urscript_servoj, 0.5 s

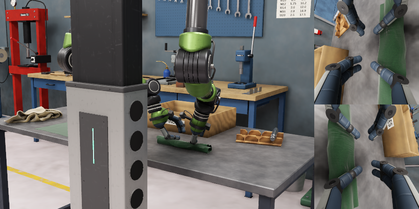R joints -21 -23 97 19 -69 -2, 361 -51 45, 61 42 -67, 74 0 68, 20, tips 0 -18 145, 12 19 147, -12 19 146. L joints -24 -22 96 19 -68 0, 361 40 45, 61 -43 -67, -74 0 -68, 19, tips 0 18 145, 12 -19 147, -12 -19 146. Torso joints 840. Base. Camera -1011 -862 458, 79 59 -17, 60 -80 0
servoj([-0.3674, -0.3930, 1.6892, 0.3337, -1.1966, -0.0271]) # right
rq_move(214) # right
set_thumb([0.000, -0.018, 0.145]) # right
set_index([0.012, 0.019, 0.147]) # right
set_middle([-0.012, 0.019, 0.146]) # right
servoj([-0.4107, -0.3815, 1.6811, 0.3303, -1.1877, 0.0080]) # left
rq_move(216) # left
set_thumb([0.000, 0.018, 0.145]) # left
set_index([0.012, -0.019, 0.147]) # left
set_middle([-0.012, -0.019, 0.146]) # left
set_torso([0.840])
set_base([0.000, 0.000, 0.0000])

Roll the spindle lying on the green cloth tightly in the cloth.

servoj([-0.3279, -0.3321, 1.6339, 0.3331, -1.2093, -0.0641]) # right
rq_move(196) # right
set_thumb([0.000, -0.026, 0.147]) # right
set_index([0.012, 0.019, 0.146]) # right
servoj([-0.3670, -0.3206, 1.6246, 0.3302, -1.2024, -0.0335]) # left
rq_move(197) # left
set_thumb([0.000, 0.027, 0.147]) # left
set_middle([-0.012, -0.019, 0.147]) # left
set_torso([0.839])
